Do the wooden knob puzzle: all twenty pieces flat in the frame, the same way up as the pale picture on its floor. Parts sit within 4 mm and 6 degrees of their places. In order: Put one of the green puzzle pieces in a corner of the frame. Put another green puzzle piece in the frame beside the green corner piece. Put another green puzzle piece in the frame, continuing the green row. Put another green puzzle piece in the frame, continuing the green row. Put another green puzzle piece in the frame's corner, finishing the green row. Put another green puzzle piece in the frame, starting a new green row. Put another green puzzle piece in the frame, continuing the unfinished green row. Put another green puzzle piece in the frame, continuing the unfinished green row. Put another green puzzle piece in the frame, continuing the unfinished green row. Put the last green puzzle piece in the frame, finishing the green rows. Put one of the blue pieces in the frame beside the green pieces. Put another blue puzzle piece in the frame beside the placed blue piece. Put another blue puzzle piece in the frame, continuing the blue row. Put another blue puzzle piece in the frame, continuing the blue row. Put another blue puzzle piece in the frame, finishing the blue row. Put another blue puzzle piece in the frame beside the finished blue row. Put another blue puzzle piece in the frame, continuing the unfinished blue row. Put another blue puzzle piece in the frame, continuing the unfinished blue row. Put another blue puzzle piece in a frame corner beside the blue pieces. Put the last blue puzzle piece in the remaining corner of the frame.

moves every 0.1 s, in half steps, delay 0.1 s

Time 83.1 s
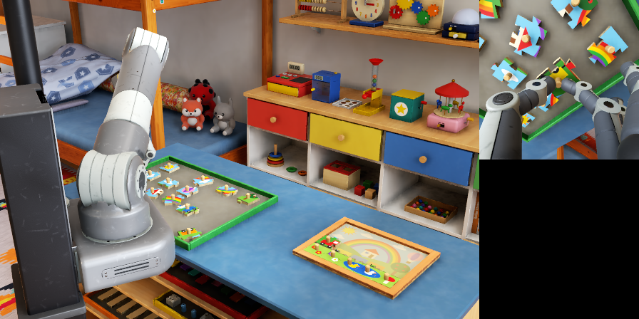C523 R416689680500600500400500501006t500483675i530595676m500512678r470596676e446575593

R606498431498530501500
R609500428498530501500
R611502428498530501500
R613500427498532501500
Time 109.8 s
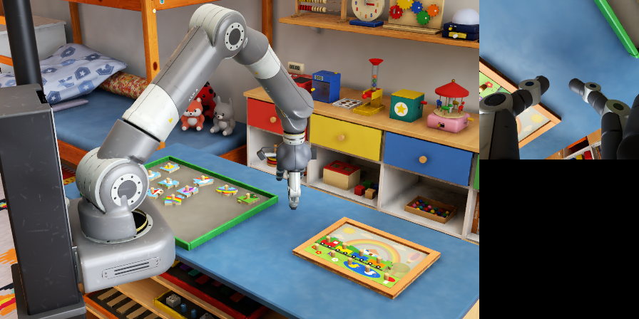C523 R538688619500600500500500600028t500473676i530622659m500525677r470624658e491557555

R411502595501502502500
R415502593r500502498
R424504582
R436508570502500499500
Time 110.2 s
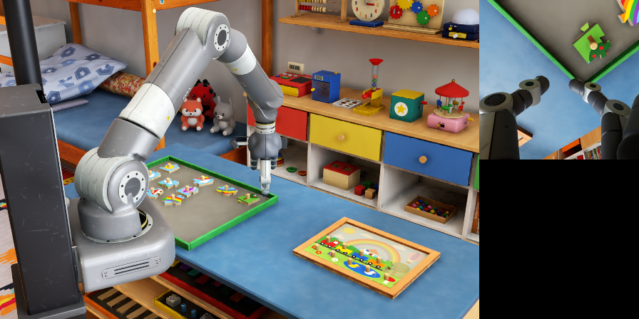C523 R516688643500600499500501600028t500473676i530622659m500525677r470623659e482560568

R452520552
R466528536
R480528520
R492520508
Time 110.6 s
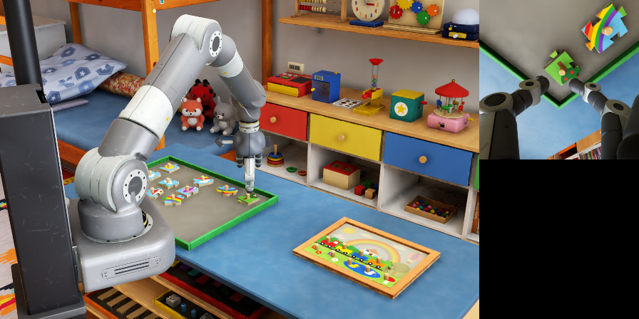C523 R507693654500600499501501600028t500473676i530622659m500525677r470623659e478566576

R498512501
hold
hold
hold
R501510498t500504500i500503497m500496500r500502498
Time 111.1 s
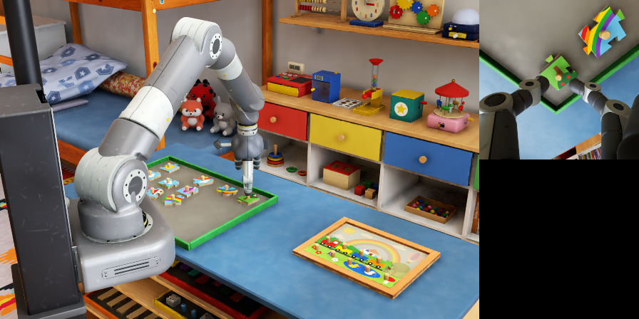C523 R506695655500600500501500600028t500473676i530622659m500525677r470623659e478567577

R501518498500502500500
R501524498t500504500
R501524498t500504500i500503497m500496500
R501520498t500504500
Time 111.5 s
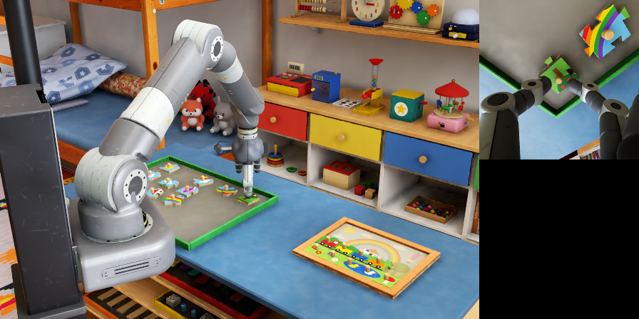C523 R506699655500600500501500600021t500477676i530621660m500521677r470622660e478569578

R501512498t500504500m500496500
R499506498t500504500m500496500
R499504498t500504500
Rt500504500m500496500
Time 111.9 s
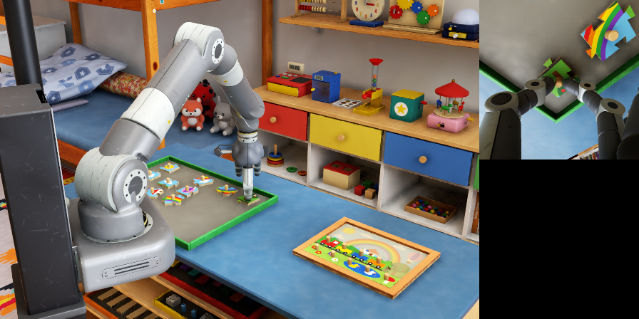C523 R506701655500600500502500600012t500482676i530621660m500517678r470622660e479570579

Rt500504500m500496500
Rt500501500m500498500
R501500498t500505498i500501499m500492497r500500499
R501496498t500509496i500497502m500486494r500496503
R501488498t500510495i500494505m500484492r500493505
R501476498t500511496i500494505m500483493r500494505
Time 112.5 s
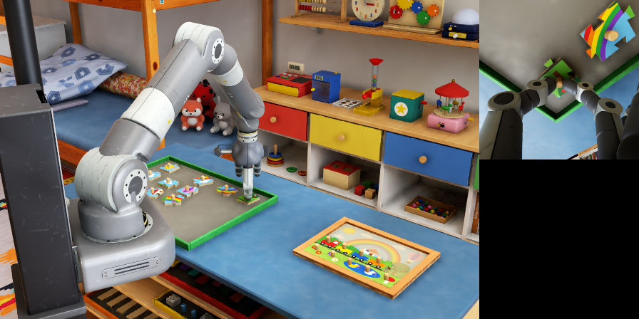C523 R506700655500600500501500600007t500484676i530618663m500514678r470618663e479570579

R501468498t500511496i500495503r500496503
R499468498i500496503
R499476498i500496503r500498501
R501488498i500495503
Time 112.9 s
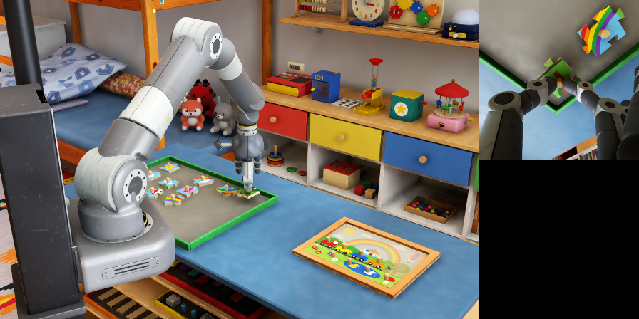C523 R506694655500600500501500600006t500485675i530610669m500514677r470610669e478567577

Ri500498501r500498501
Rr500496502
Ri500497501r500495503
R501500498i500496502r500495503
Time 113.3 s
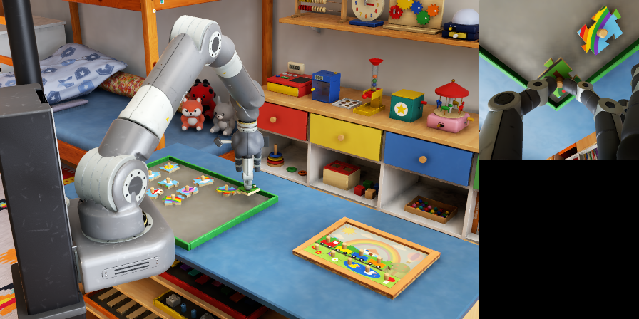C523 R506692655500600500501500600006t500485675i530607670m500514677r470605671e477566577

R506494492i500495503r500495502
R514488484i500494503
R527486468r500497501
R543486452r500495502
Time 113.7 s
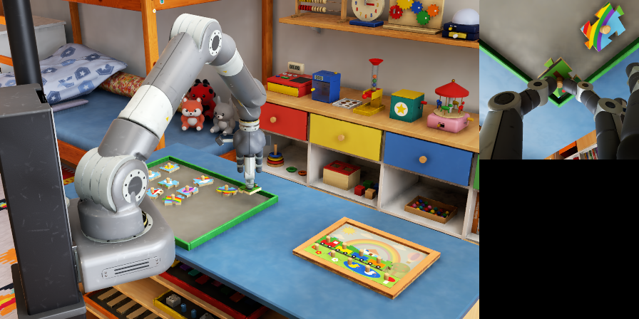C523 R507691654500600500501500600006t500485675i530601674m500514677r470600674e478565575

R560490435500498500500i500497501
R572494421
R582498410i500497501
R586500403
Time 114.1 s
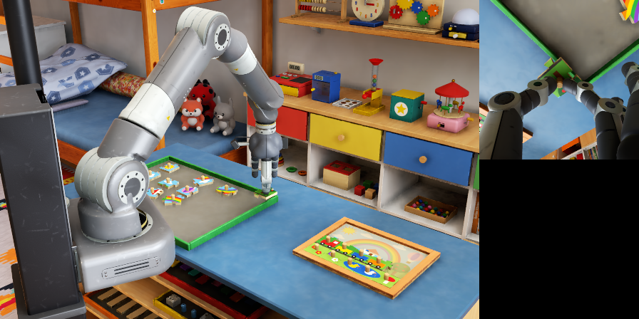C523 R521688638500600500500500600006t500485675i530596676m500514677r470595676e483560567

R590502402
R592502402500498500500
R592502402
R590502400
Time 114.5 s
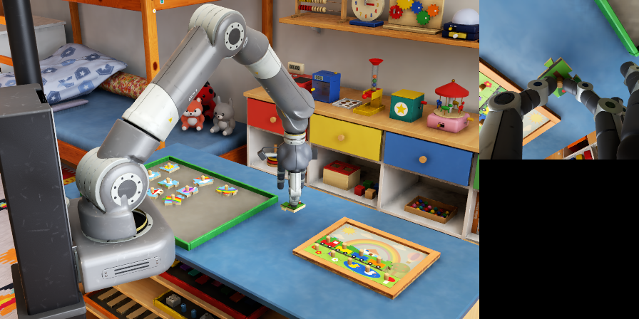C523 R541688616500600500499500600006t500485675i530595676m500514677r470595676e491557556

R590502400498500501500
R590502402498498501500
R590502402
R590502402
